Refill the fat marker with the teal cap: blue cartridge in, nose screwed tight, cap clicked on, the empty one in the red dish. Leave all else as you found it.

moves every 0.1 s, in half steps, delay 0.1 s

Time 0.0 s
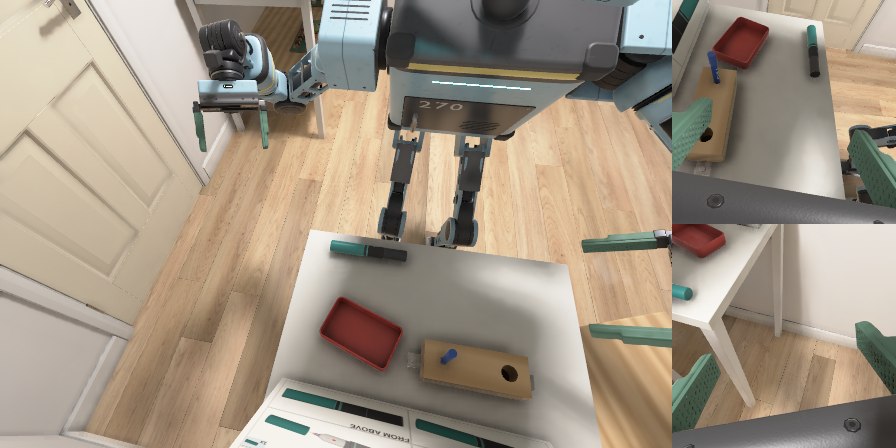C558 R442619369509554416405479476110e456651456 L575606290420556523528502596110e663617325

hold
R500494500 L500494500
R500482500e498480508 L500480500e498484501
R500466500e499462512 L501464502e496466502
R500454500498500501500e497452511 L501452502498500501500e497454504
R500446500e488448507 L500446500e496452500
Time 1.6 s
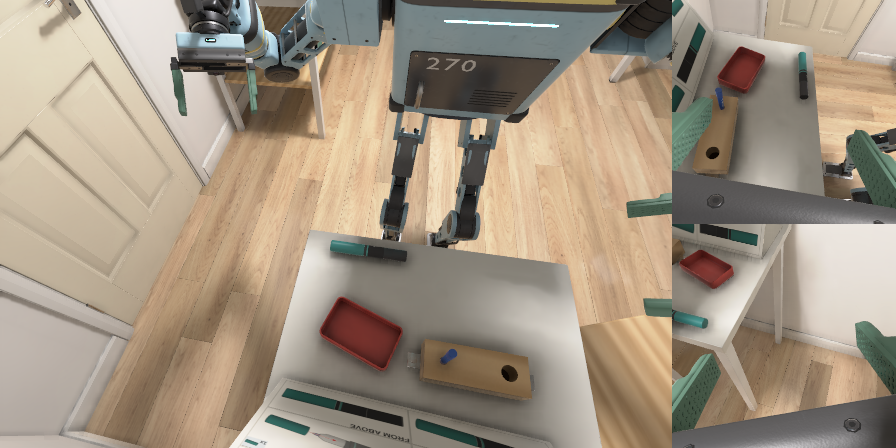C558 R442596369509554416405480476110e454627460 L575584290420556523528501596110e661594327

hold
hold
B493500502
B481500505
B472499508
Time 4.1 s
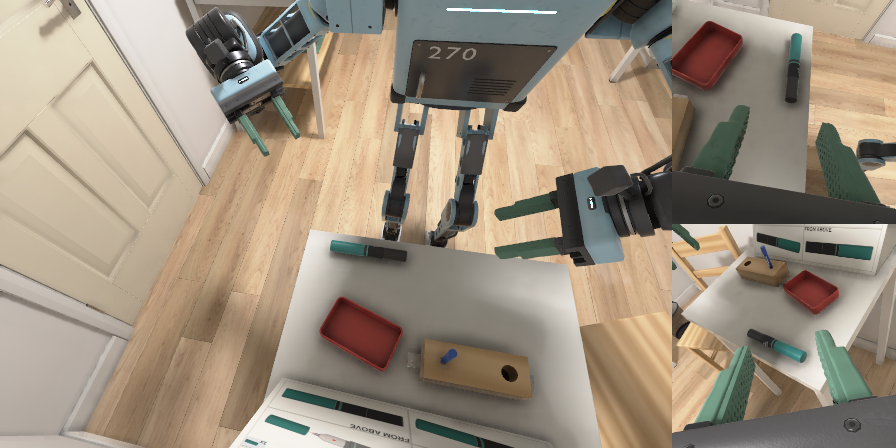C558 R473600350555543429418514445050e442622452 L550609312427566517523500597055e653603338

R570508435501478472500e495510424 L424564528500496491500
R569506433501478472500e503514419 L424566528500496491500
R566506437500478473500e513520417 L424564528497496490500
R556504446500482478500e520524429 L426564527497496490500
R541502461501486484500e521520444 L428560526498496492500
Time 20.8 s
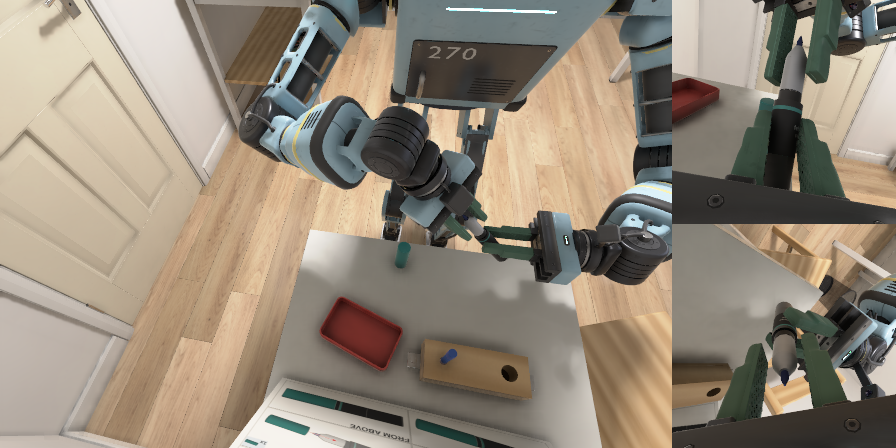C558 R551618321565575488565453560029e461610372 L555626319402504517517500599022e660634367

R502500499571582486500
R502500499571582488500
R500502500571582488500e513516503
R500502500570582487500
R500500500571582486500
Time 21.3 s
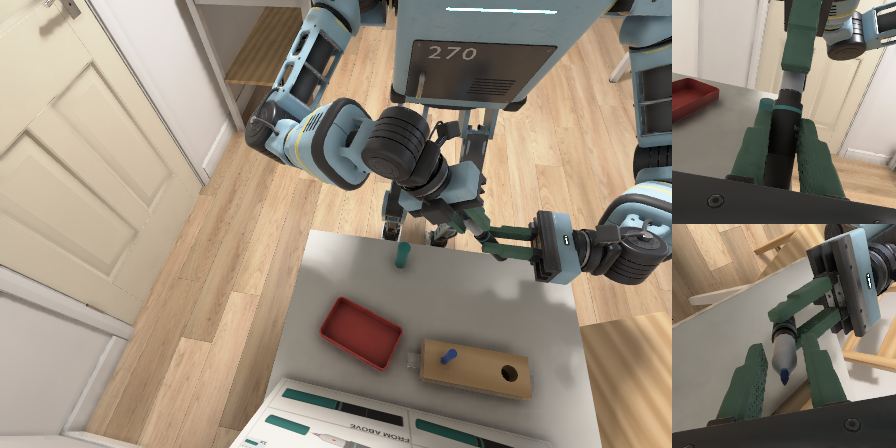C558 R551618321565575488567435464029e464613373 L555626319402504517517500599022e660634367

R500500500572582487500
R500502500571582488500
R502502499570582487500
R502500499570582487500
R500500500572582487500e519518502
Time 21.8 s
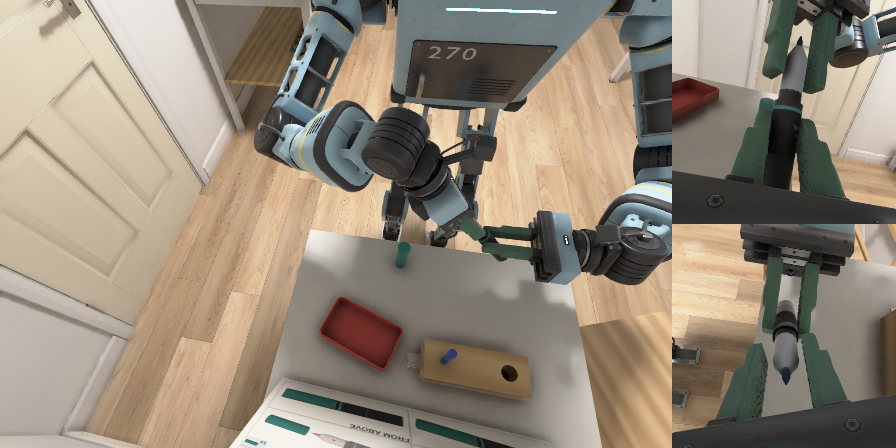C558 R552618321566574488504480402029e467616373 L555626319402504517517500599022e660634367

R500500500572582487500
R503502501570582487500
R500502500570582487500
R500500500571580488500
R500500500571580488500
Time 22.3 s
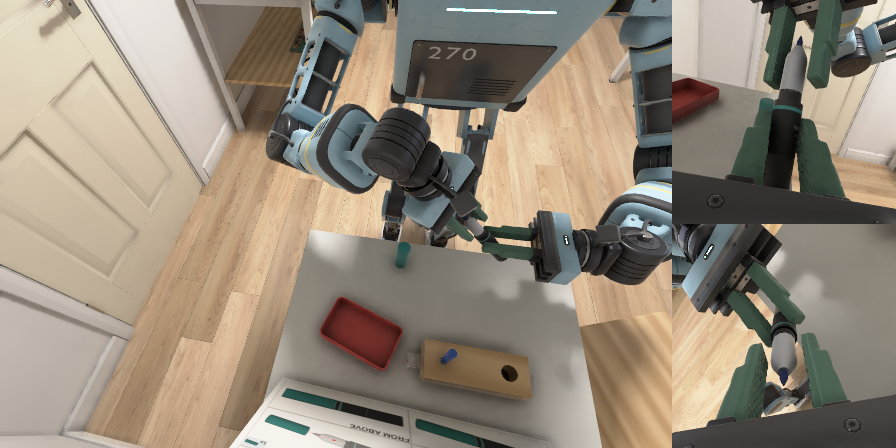C558 R552618321566575488437545437029e471621374 L555626319402504517517500599022e660634367

R502502499571582488500e527520504
R503502501570582487500
R501500502572582487500
R500500500572582487500
R502500499571582488500
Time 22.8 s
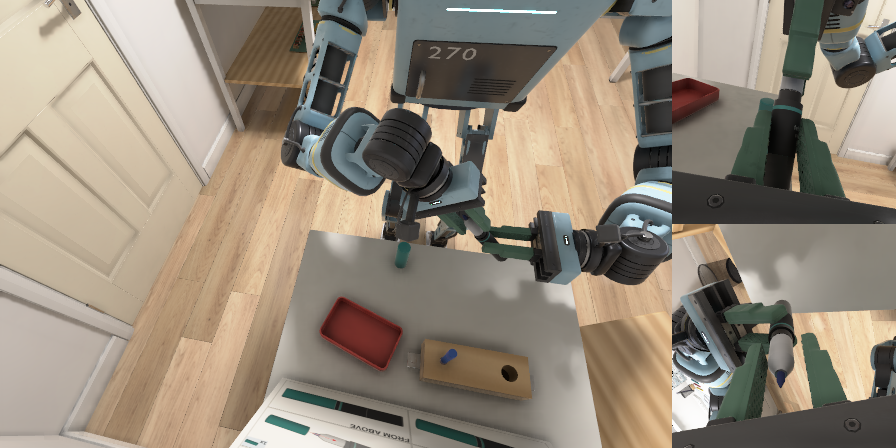C558 R552618321565575489432565533029e478625375 L555626319402504517517500599022e660634367

R500502500571582488500e532518506
R500500500571582488500
R503502501571582488500
R503502501570582487500
R500500500565576487500
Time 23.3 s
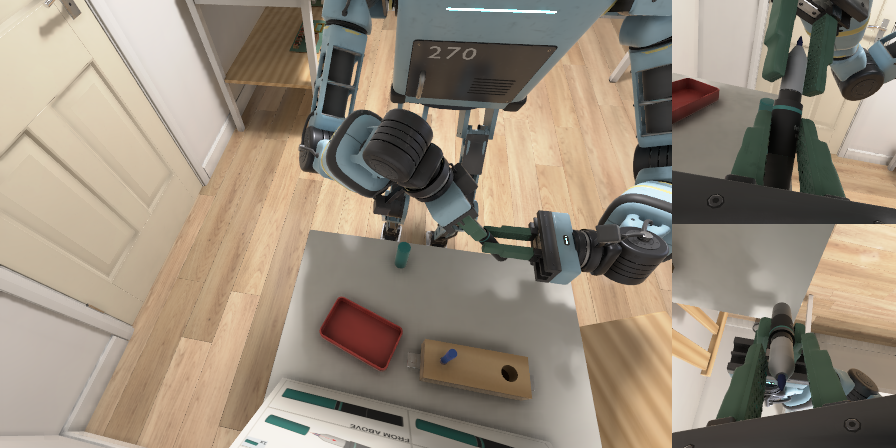C558 R552618321565575489493521598029e487629376 L555626319402504517517500599022e660634367

R500500500541546492500
R500500500515516499500
hold
hold
R501496497497500499500
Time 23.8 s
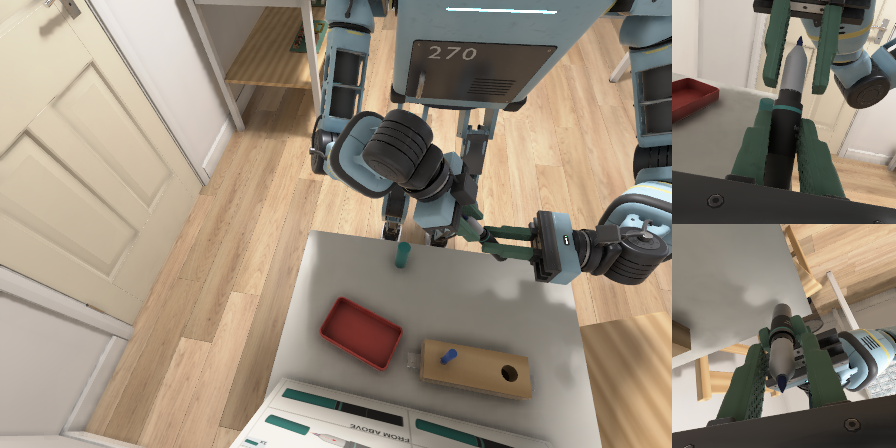C558 R552618321565575489529489595029e491631377 L555626319402504517517500599022e660634367

R502494495496502497471
Re492498497
hold
L500500500
R499498498495494503500
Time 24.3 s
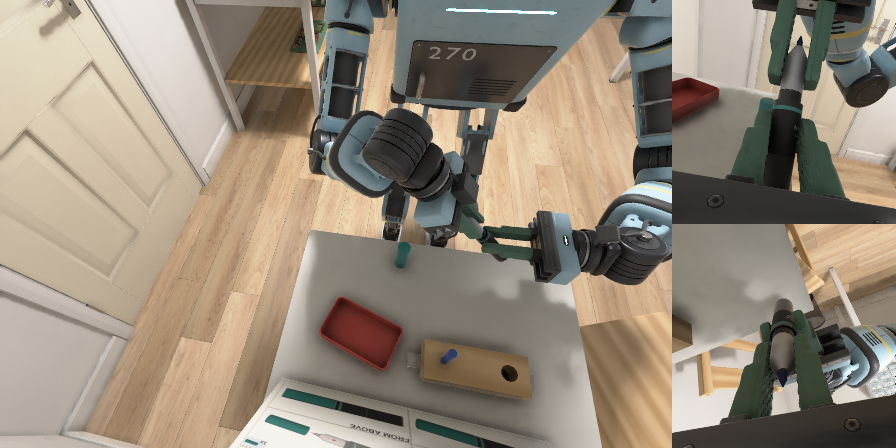C558 R552618320566574487530490595017e490631376 L555626319402504517517500599022e660634367

R499500498470466507500e459480494
R499500498445438511500
R497500499433424514500
R498500501430420516500
R497498499429420514500
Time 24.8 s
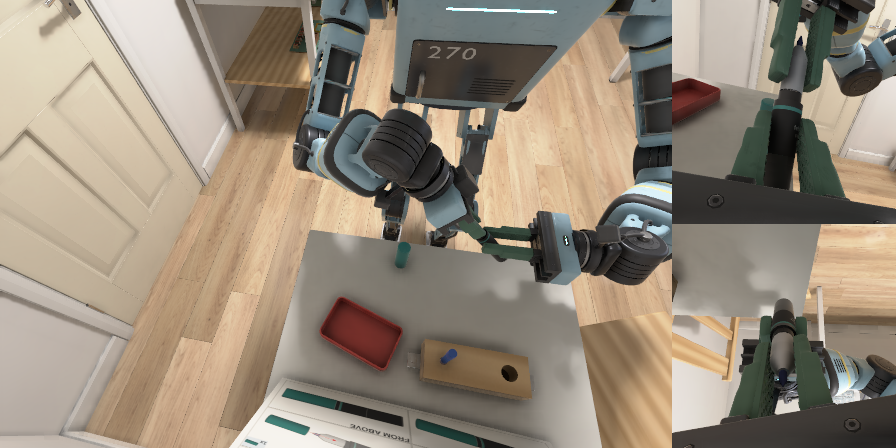C558 R552618320566574488491525596017e482627375 L555626319401504517517500599022e660634367

R496498497429422514500
R496498497429422514500
R498498496427422515500
R498498496426422514500
R498496496428422513500
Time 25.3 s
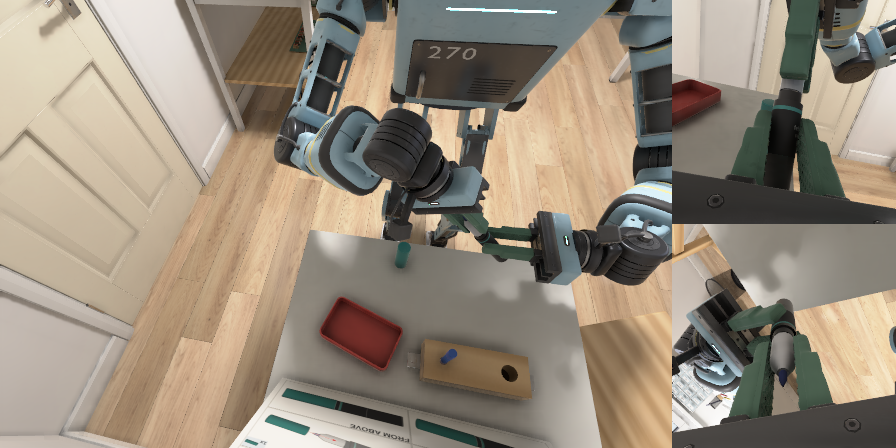C558 R552618320566575488431565531017e474622374 L555626318401503517517500599022e660634367

R498496496428422513500e483488498
R498496496426420514500
R498494496426420514500
R498494496428422513500
R499494498428422513500
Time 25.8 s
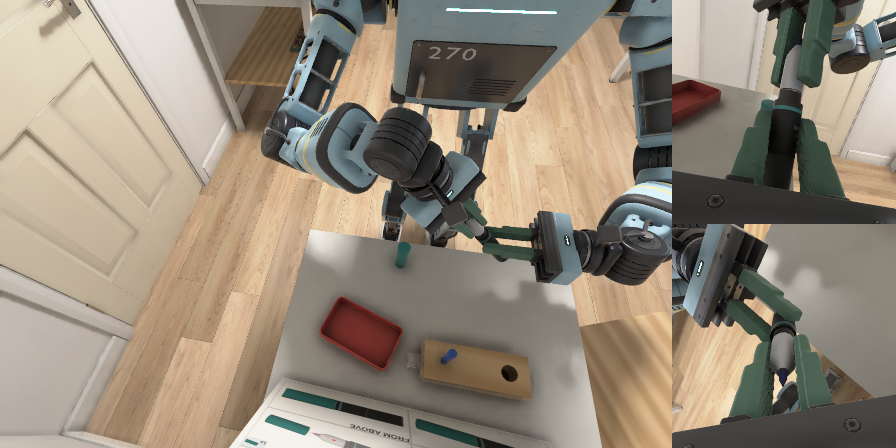C558 R552618320565575488437544436017e469617373 L555626319401503517517500599022e660634367

R499494498428420513500
R499494498429420512500
R499494498429420512500
R499494498429420512500
R500494500429420512500
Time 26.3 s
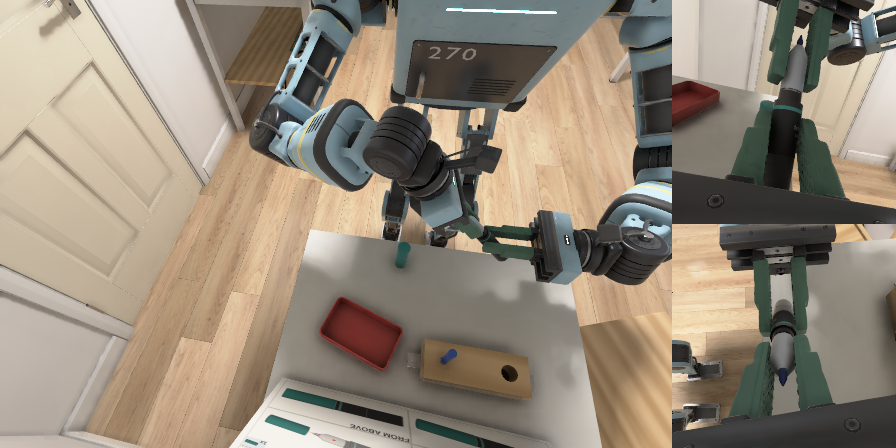C558 R551618320565575487502482402017e465613372 L555625319402503517517501599022e660634367

R500494500429420512500e492496502
R500494500429420512500
R500494500429420512500
R498494501431420511500
R498494501431420511500
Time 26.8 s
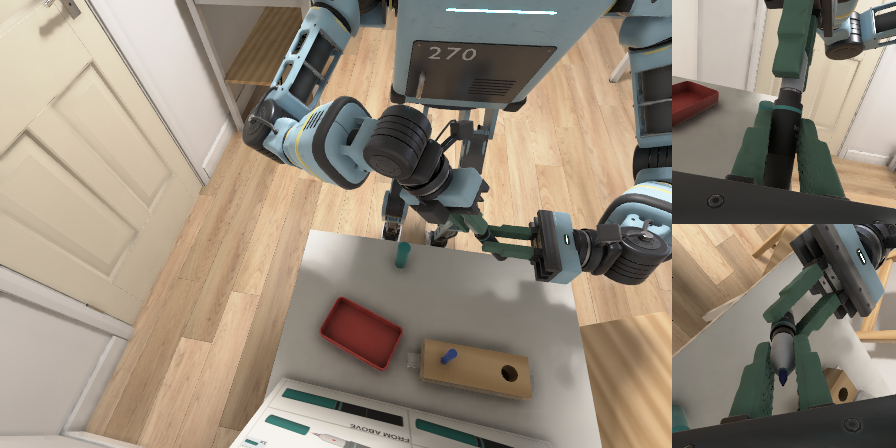C558 R552617320565575487566436460017e463610372 L555625319402503518518501598022e660634366

R498496501429420512500
R498496501429420512500
R497494499436426511500
R496496500461454507500
R496496500485484501500
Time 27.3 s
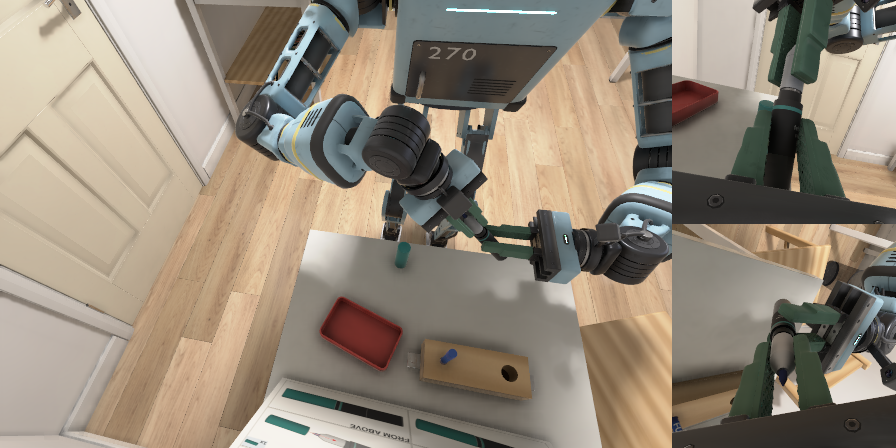C558 R552617320565575487568450554017e460608372 L555625319402503517517500598022e660634366

hold
hold
R497496499500502500512
hold
R496498500501502497500
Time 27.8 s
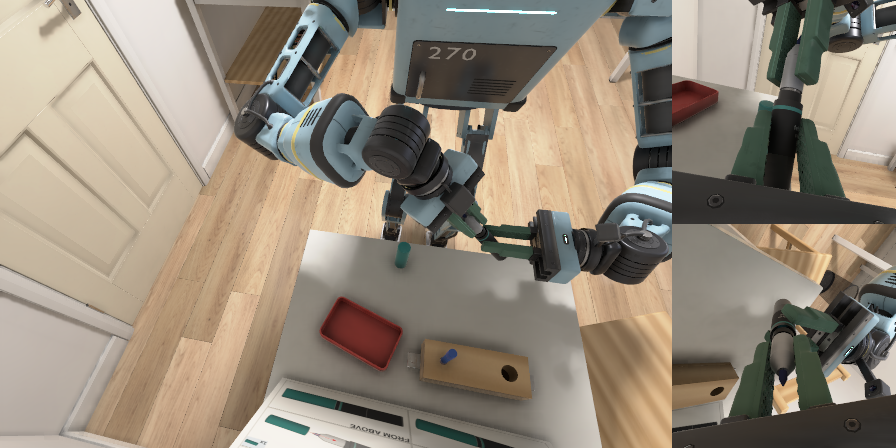C558 R552617320565575487564455562018e460607372 L555625319402503517517501598022e660634366

hold
R500502500506506499500
R500502500530534493500
R500502500555564489500
R500502500568576487500
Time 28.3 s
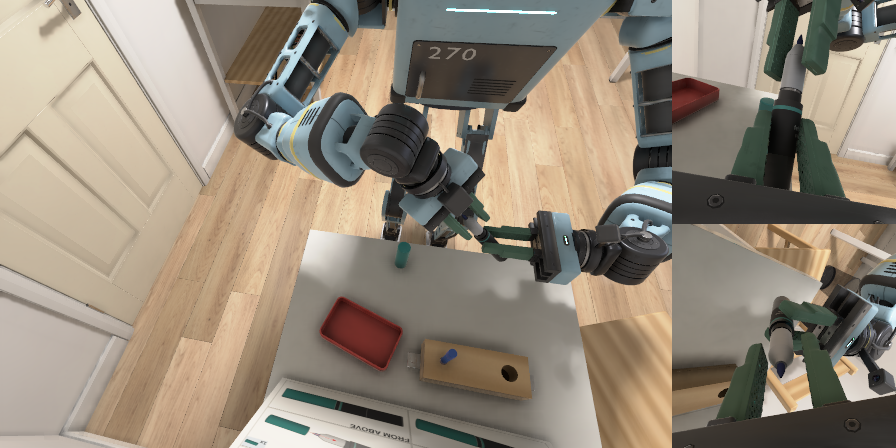C558 R551616320566574487569447550029e460608372 L555626319402504517517500599022e660634367

R502500499569578485500
R502502499569580485500
R501500502570580487500
R501500502570580487500e514516502
R500500500569580485500
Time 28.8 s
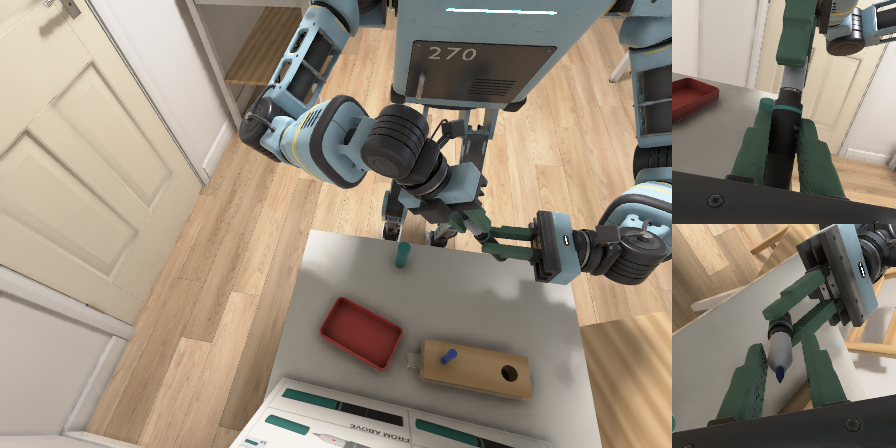C558 R551617320565574487563437455029e462610372 L555626319402504517517500599022e660634367

R500502500569578485500
R502502499570580487500
R502502499570580487500
R500500500569580485500
R500500500569580485500
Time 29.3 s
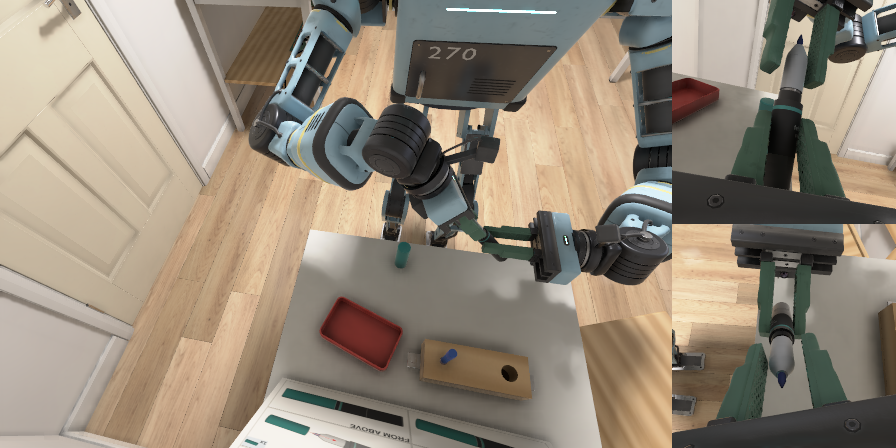C558 R552617320565575487498484401029e465614373 L555626319402504517517500599022e660634367

R501502502571578486500
R502500499571578486500
R502500499570580487500
R500502500568580487500e518518504
R501500502570580487500
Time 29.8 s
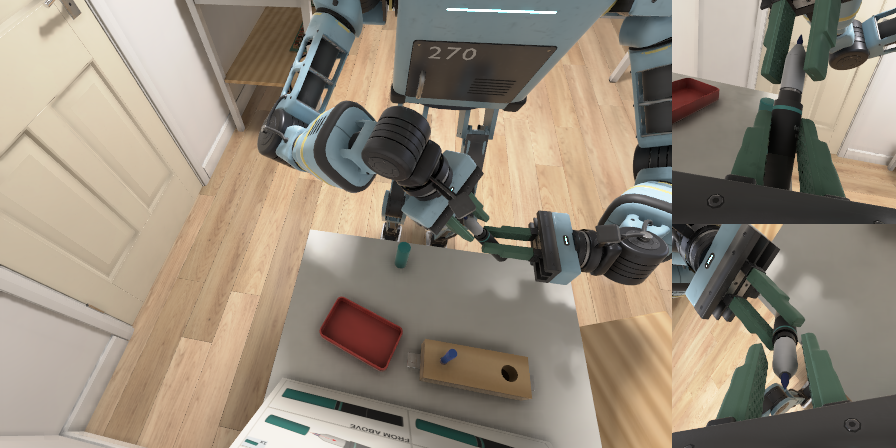C558 R552617320566574487435547440029e468617373 L555626319402504517517500599022e660634367

R500500500570580487500
R502502499570580487500
R502502499569580485500
R500500500569578485500
R501500502570578487500e527520504
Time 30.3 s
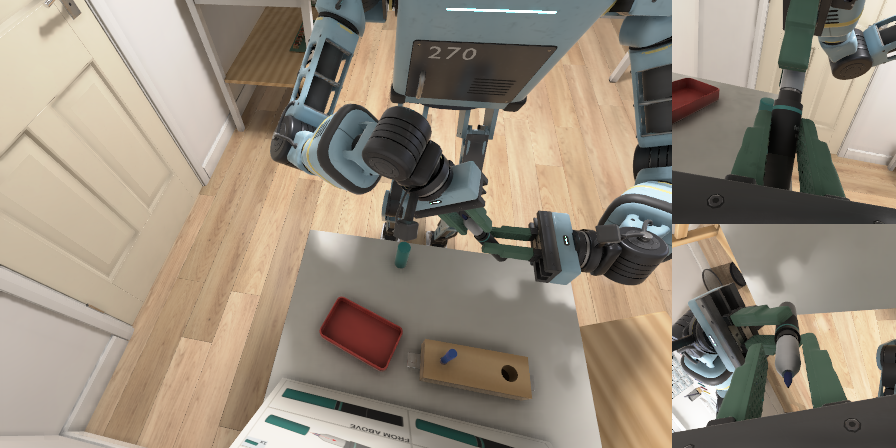C558 R552617320566574487433565536029e474622374 L555626319402504517517500599022e660634367

R500502500570580487500
R502502499570580487500
R502500499570580487500
R501500502570578487500
R500500500565574487500
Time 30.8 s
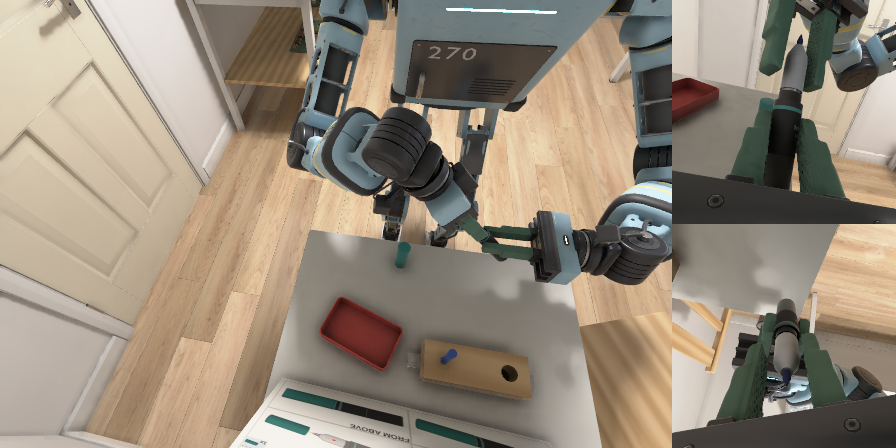C558 R552617320566574487494522597029e481626375 L555626319402504517517500599022e660634367

R500500500541546492500
hold
R500500500
R500500500500500500500
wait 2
R500500500500500500471
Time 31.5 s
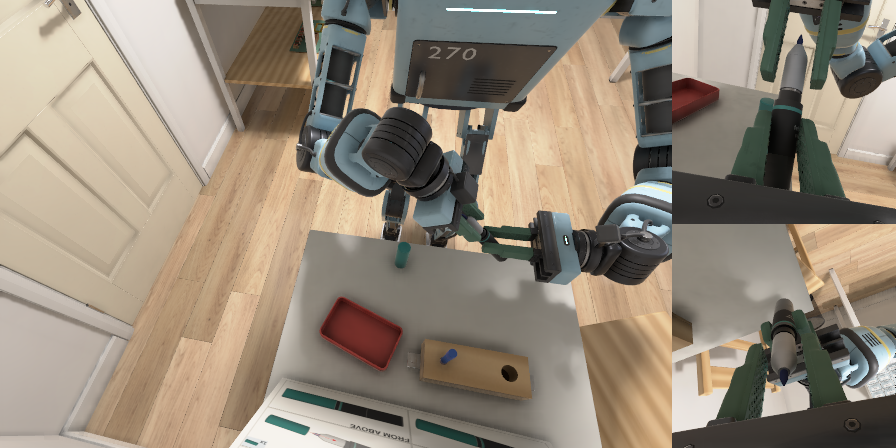C558 R552617320566574487529491595029e484628375 L555626319402504517517500599022e660634367

hold
hold
hold
R500500500494494501500
R500500500470466507500e493496499
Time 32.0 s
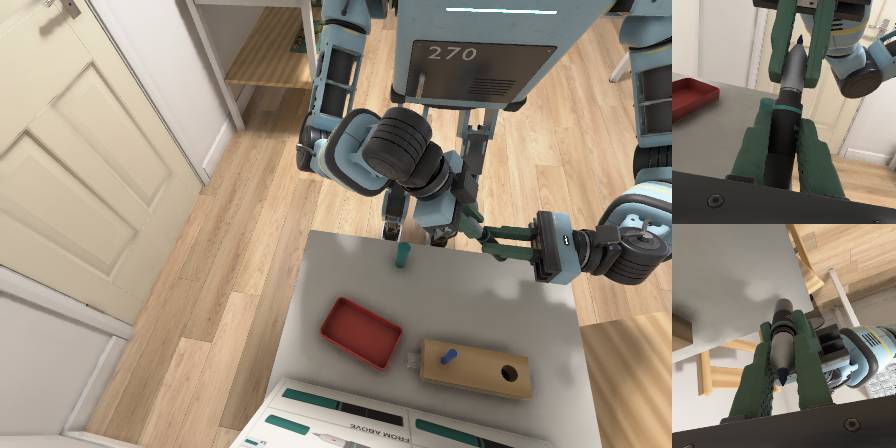C558 R552617320566574487529490595017e484628375 L555626319402504517517500599022e660634367

R500500500443436511500
R499500498432424513500
R497498499430422513500
R499498498429420514500
R499498498429420514500
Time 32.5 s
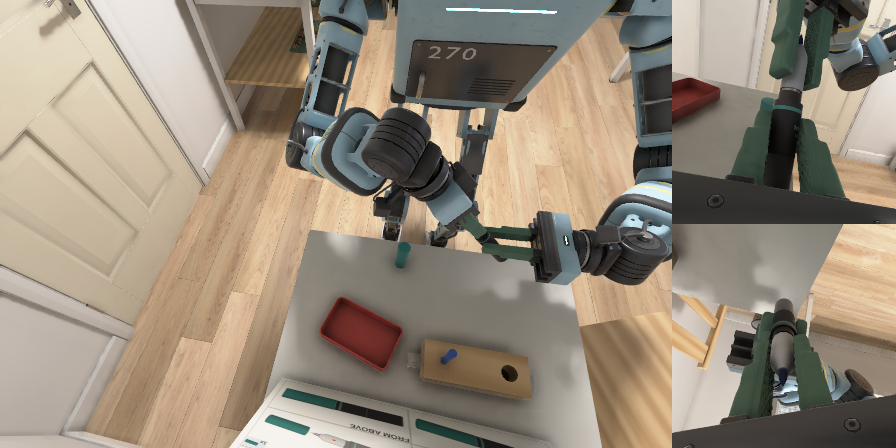C558 R552617320566574488475538589017e479625375 L555626319401504517517500599022e660634367

R499498498429422514500
R498498496428422513500
R498496496428420513500e483488498
R498496496428420513500
R499496498428422513500
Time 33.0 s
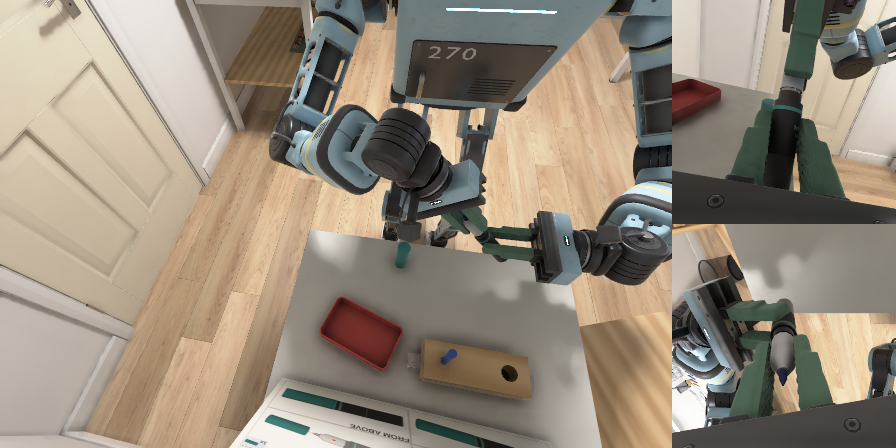C558 R552617320566574489426567509017e472620374 L555626318401503516516500599022e660634367

R499496498428422513500
R498494496427422511500
R500494496427420511500
R501494497428420513500
R501494497428420513500
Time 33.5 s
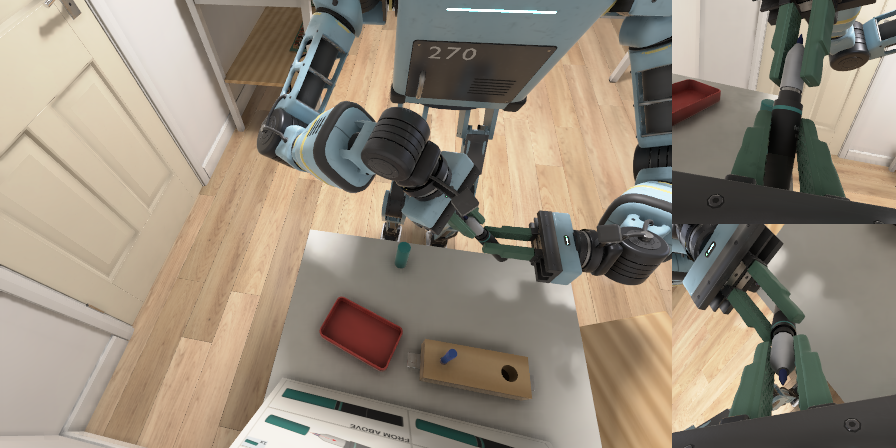C558 R551618320565575488449532421017e467616373 L555626319401503517517500599022e660634367

R499494498427420511500
R499494498429420510500
R500494500429420512500
R500494500429420512500
R500494500429420512500
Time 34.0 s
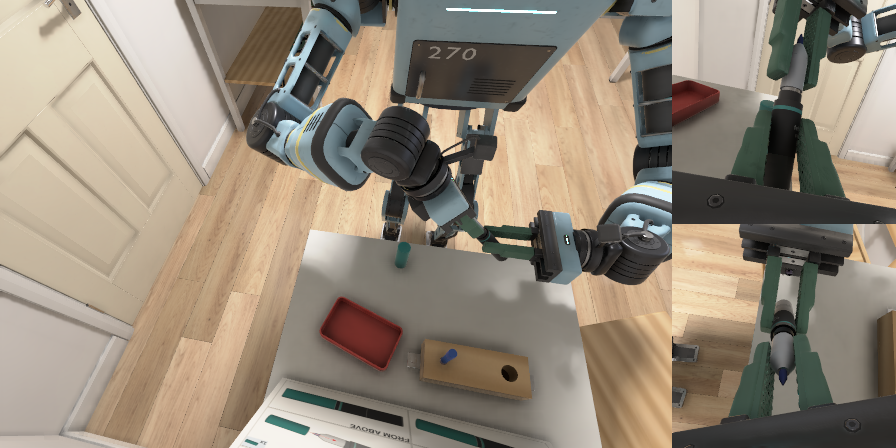C558 R551617320565575488520467408017e464612372 L555625319402503517517500599022e660634367

R500494500429420512500
R500494500429420512500
R498496501429420512500
R498496501429420512500e495498503
R497496499429420512500
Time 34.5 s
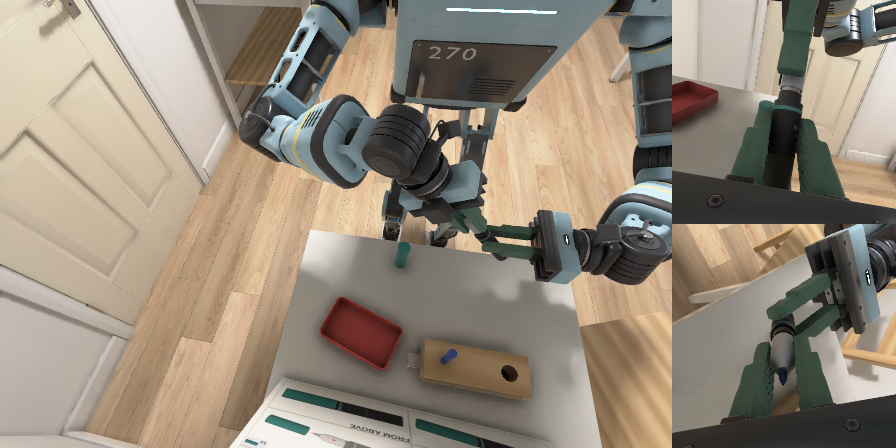C558 R551617320565575487573434483017e461609372 L555625319402503518518501598022e660634367

R497496499428420513500
R497496499434424512500
R497494499459454508500
R497496499485484501500
hold
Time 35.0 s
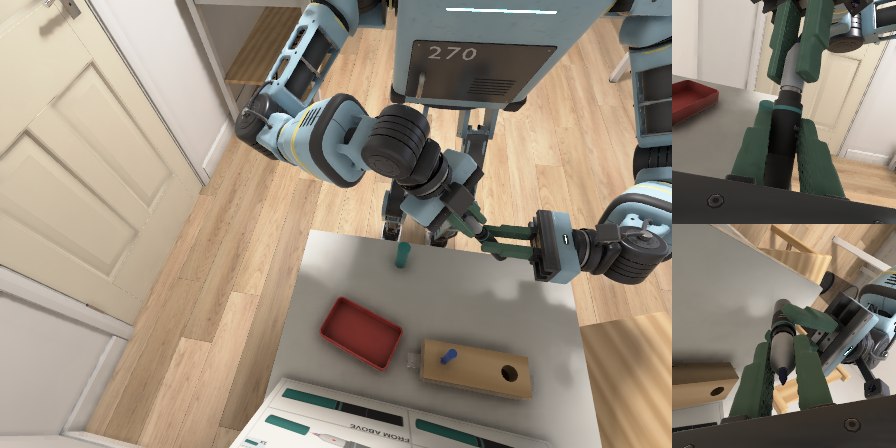C558 R551617320565575487563456564017e460607372 L555625319402503517517500598022e660634366

hold
R497496499499502498512
hold
hold
hold
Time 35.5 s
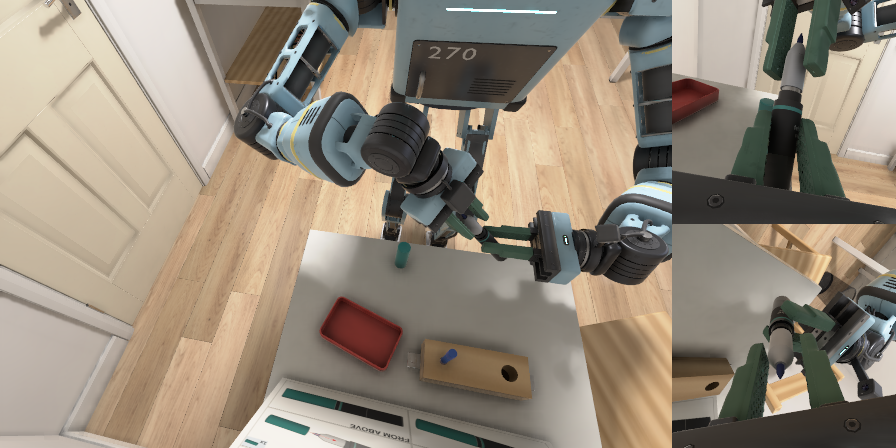C558 R551616320566574487562457566029e460607372 L555626319402504517517500598022e660634367

R498504501506506499500
R500502500530534493500
R500502500557564489500
R500502500570578487500
R500500500570580487500
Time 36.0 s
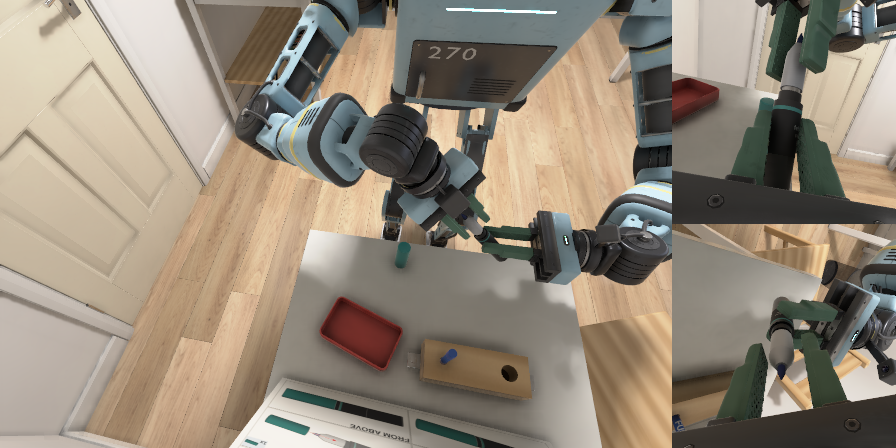C558 R551616320566574487572442537029e460608372 L555626319402504517517500599022e660634367

R500500500570580487500
R503502501571580486500
R502502499571580486500
R500500500570580487500
R500500500570580487500e513516503
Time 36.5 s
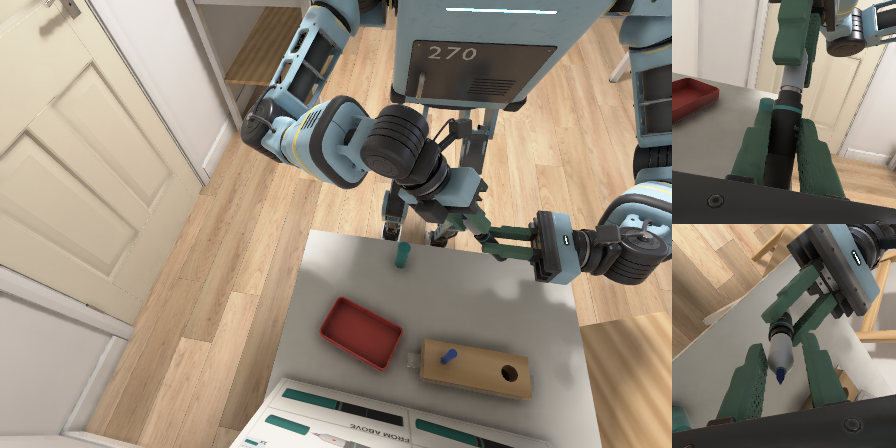C558 R551617320566574488555441441029e462610372 L555626319402504517517500599022e660634367

R501500502570580487500
R502502499570580487500
R502500499570580487500
R500500500571582486500
R501502502571582486500
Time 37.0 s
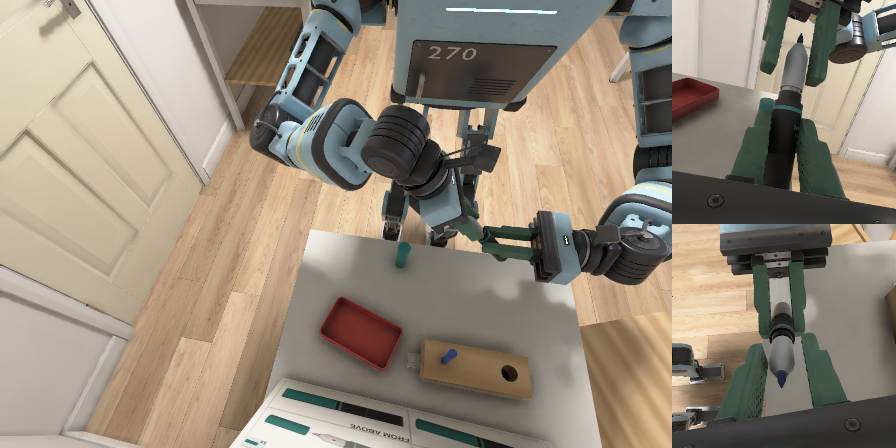C558 R551617320566574487486496401029e465614373 L555626319402504517517500599022e660634367

R503502501569580485500
R502500499570580487500
R500500500570580487500e519518502
R500500500570580487500
R500502500571580486500
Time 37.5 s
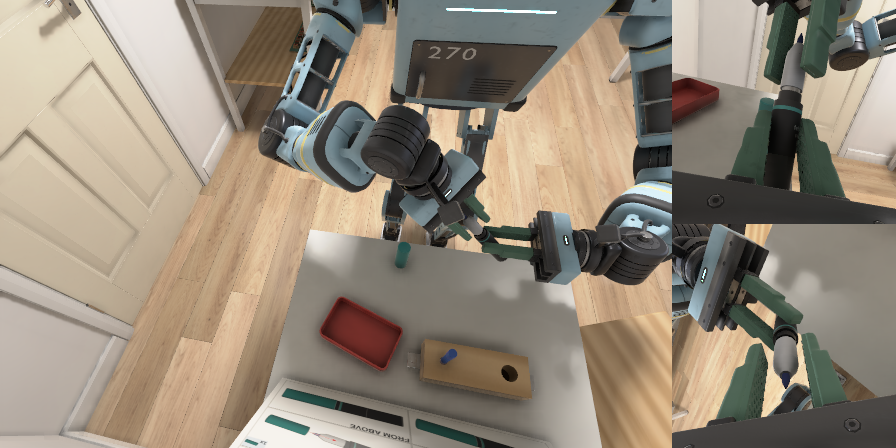C558 R551617320566574487429555456029e469618373 L555626319402504517517500599022e660634367

R500500500571580486500
R500500500570580487500
R502500499570580487500
R502502499570580487500e527520504
R502502499570580487500
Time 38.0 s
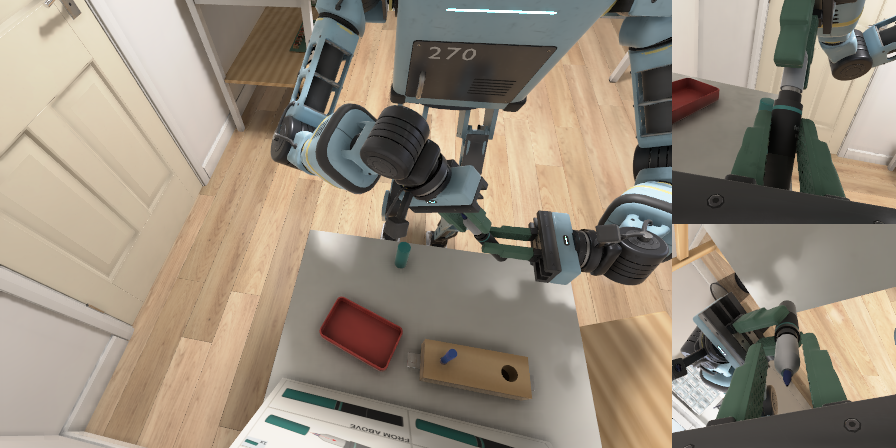C558 R551617320566574487441562552029e474622374 L555626319402504517517500599022e660634367

R501502502571580486500
R501500502571580486500
R500500500570580487500
R500502500566574488500
R502500499541546492500
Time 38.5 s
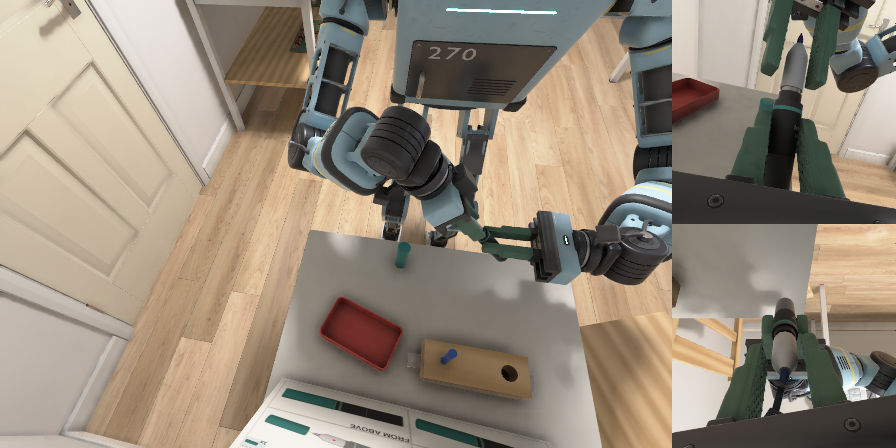C558 R552617320566574487510509599029e481627375 L555626319402504517517500599022e660634367

R502500499514516497500
hold
hold
hold
R498502501500500500471
hold
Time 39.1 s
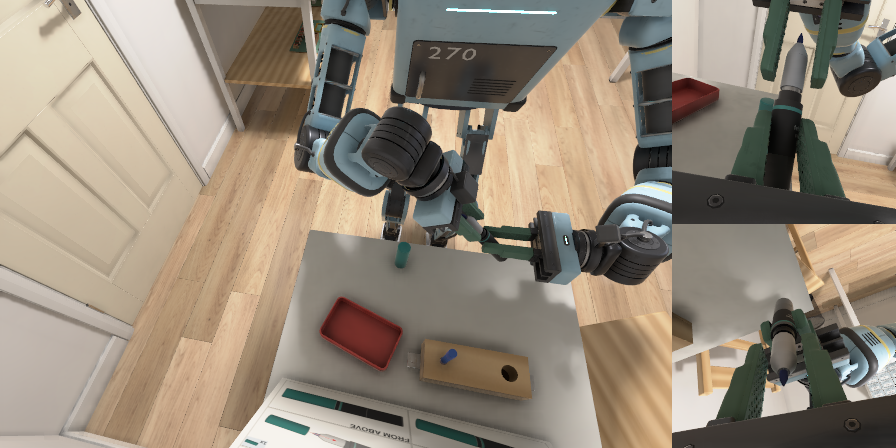C558 R552617320566574487529490595029e483628375 L555626319402504517517500599022e660634367

hold
hold
R500500500495494503500 L500500500
R500500500470466507500e493496499
R500500500445438511500
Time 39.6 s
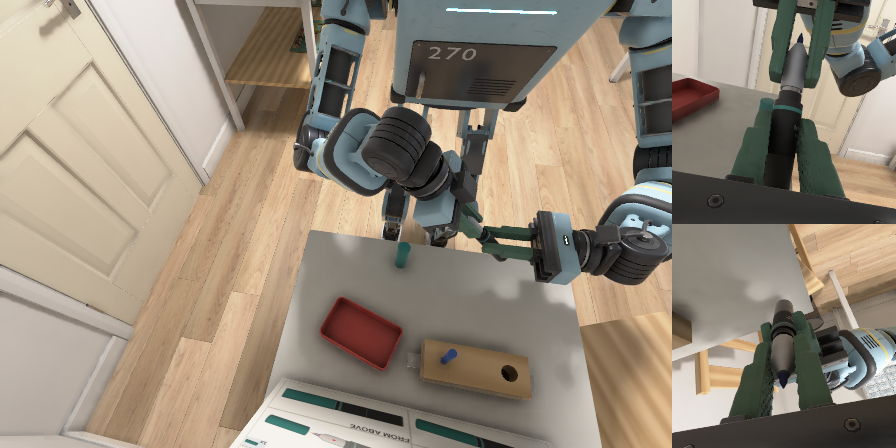C558 R552617320566574487525495597017e483628375 L555626319402503517517500599022e660634367

R497498499435426513500
R497498499432422513500
R497498499430422513500
R497496499430424513500
R497496499430424513500
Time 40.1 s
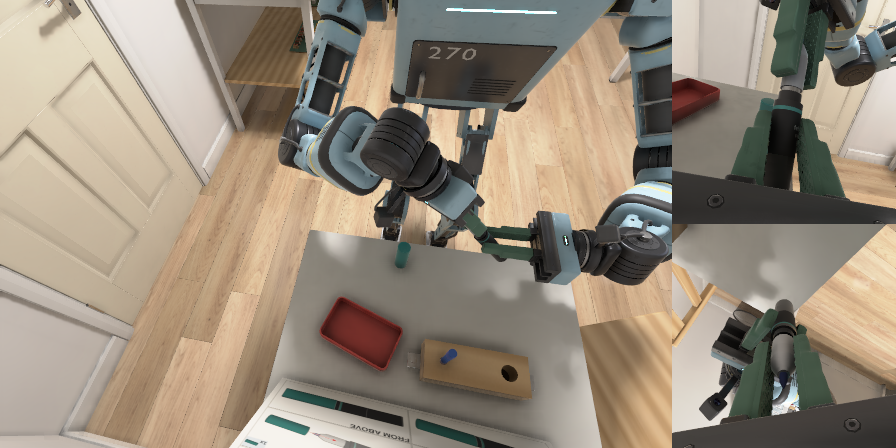C558 R551617320566574488456551573017e476624375 L555626319402504517517500599022e660634367

R497496499430424513500
R496496497429422512500
R496494497429422512500
R496494497429424512500e486488498
R497494499429424512500
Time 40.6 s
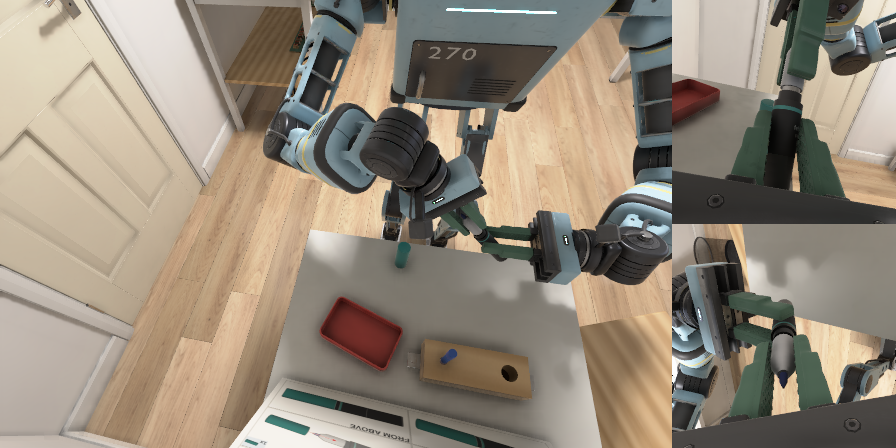C558 R551617321566574488425564484017e470619374 L555626319402504517517500599022e660634366

R497494499429424512500
R496492497429422512500
R496492497429422512500
R496492497429422512500
R497492499429422512500
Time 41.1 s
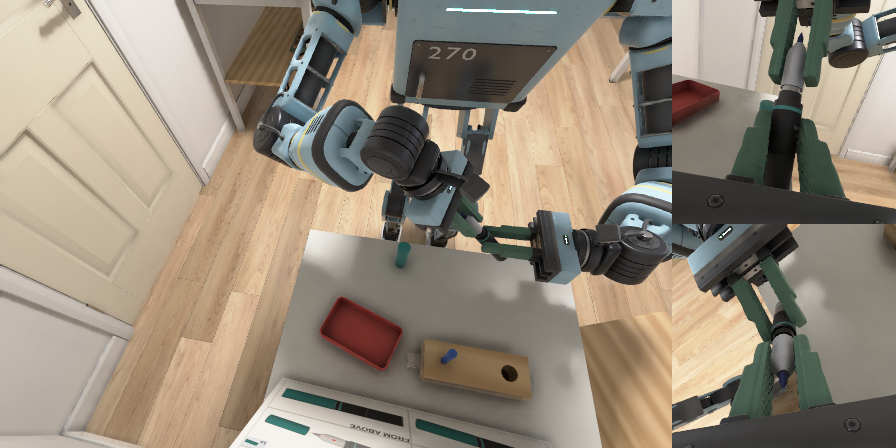C558 R551617321565575488462518409017e466615373 L555625319402503517517500599022e660634366

R497492499435428509500
R497494499460456505500
R498498501488484502500
hold
R500500500500500500500
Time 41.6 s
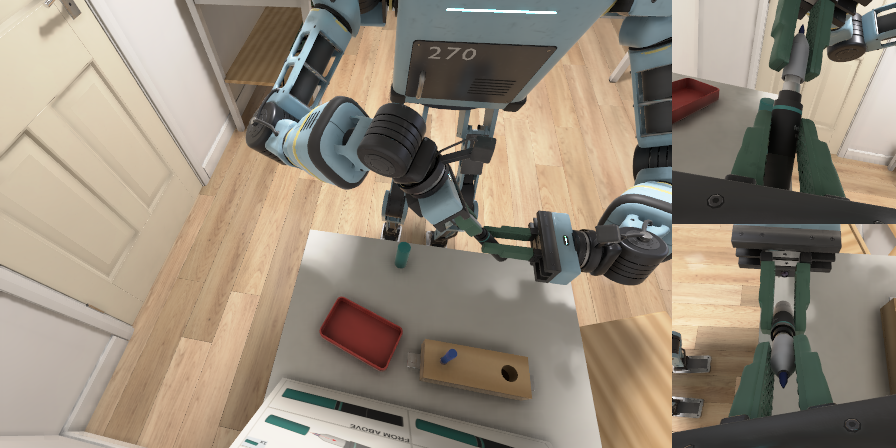C558 R550616321566574488503481402017e464613373 L555626319402504517517500599022e660634367

R497496499
R484480504
R466466504501502502500
R454480494504506512500
R453506484509510522500
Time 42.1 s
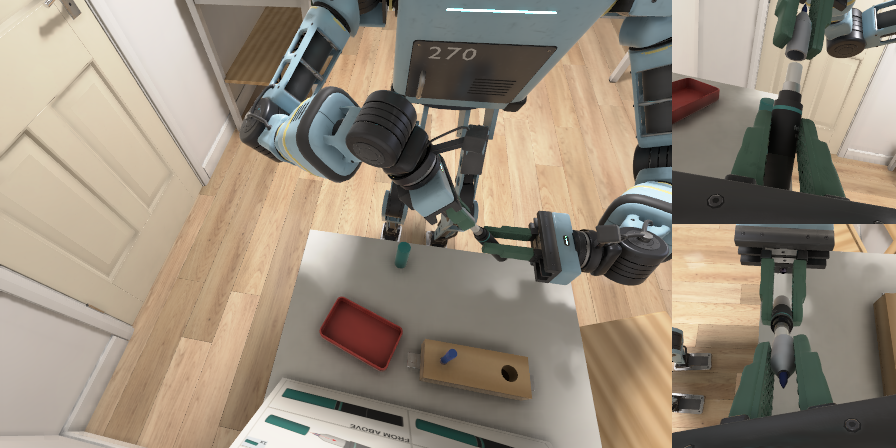C558 R545612321564575487502481402017e461611373 L555626319402504517517500599022e660634367

R461530473512514528500
R468544469511516530500
R473548469512516532500 L500500500500500496500
R473546469512516532500 L500500500498500492500
R473546469511514530500 L502502499496500484500
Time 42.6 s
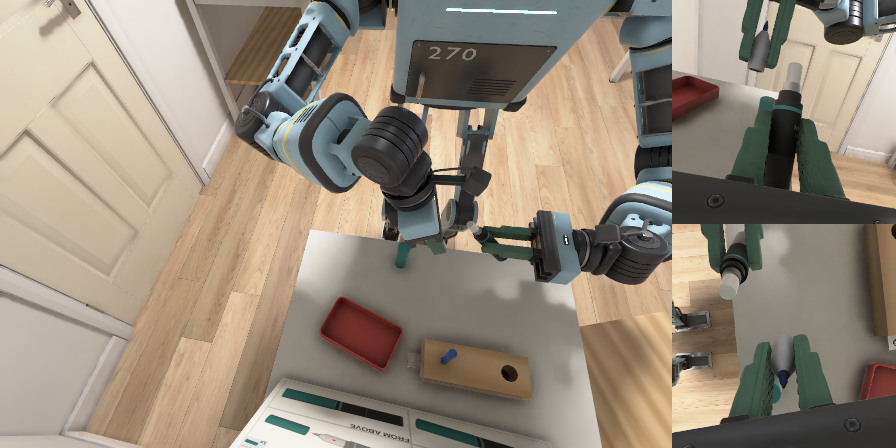C558 R536621313540591489493492401017e462604369 L555626319402506517517500599022e660634366

R474548471511514530500 L500502500496500475500
R474546471511516530500 L500502500495500469500
R474546471511516530500 L503504501494500467500
R472556472511514530500 L504504500494498467500
R476566474510514528500 L504502500494498467500
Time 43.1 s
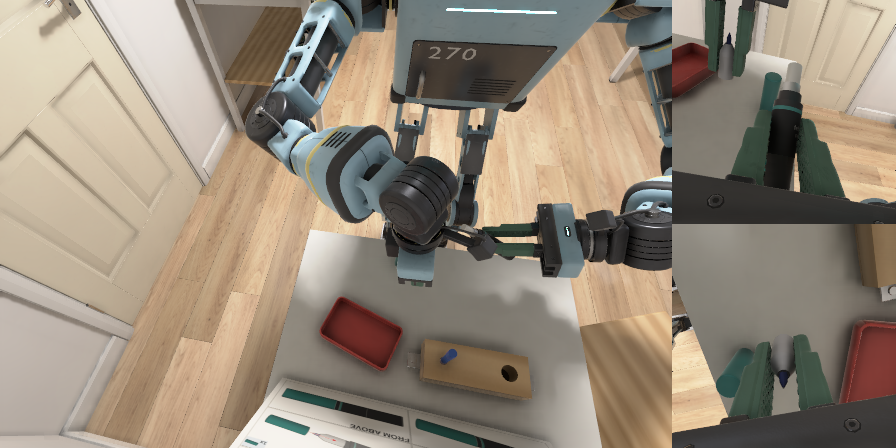C558 R528635305512599497480499402017e469600362 L555627319406531516517500598022e665625359

R485572483505510518500 L504502498496500466500
R495568494502504508500e516528505 L504502498495500464500
R497552499e509526509 L504500500493500465500
R500528500 L506500499494500467500
R500512500 L506500499495500473500
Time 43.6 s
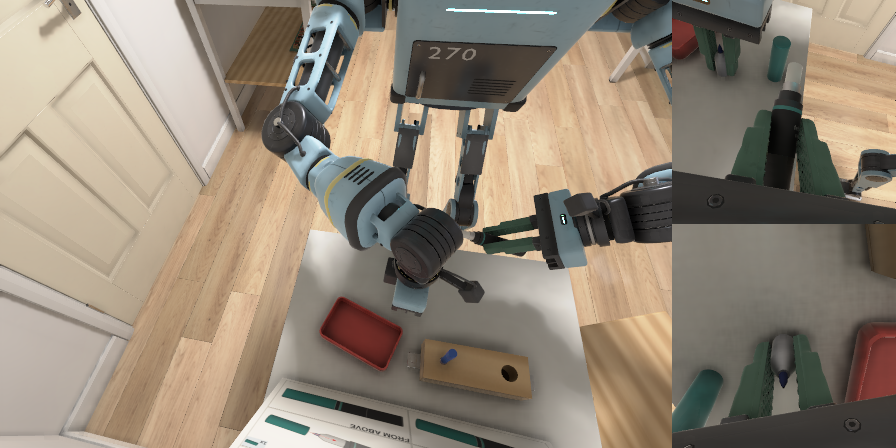C558 R525651302500600501475501403017e476604361 L556627319421560514517500599022e665614349

L504502498495500478500
L503502496496500484500
L502500499500500491500
hold
L499498498499500498500
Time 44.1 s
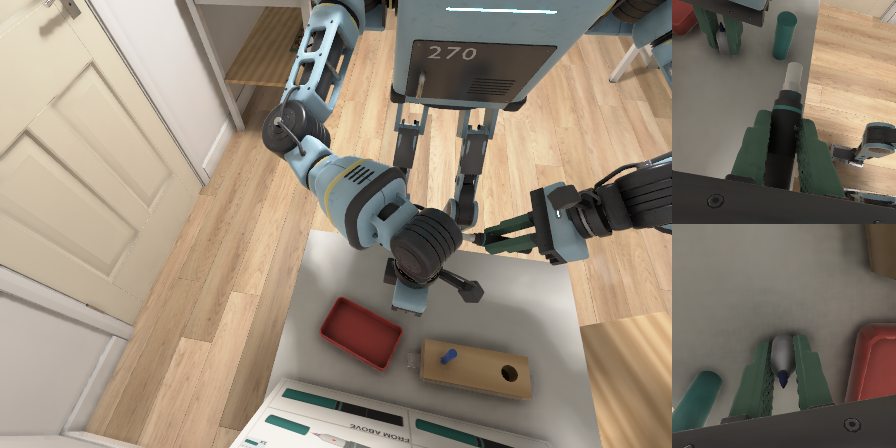C558 R525651302500600500475500403017e476604361 L557628319431572512517500599022e662609344

L499500498
L500500500500500500500
R501510502500500500519
hold
L499500498
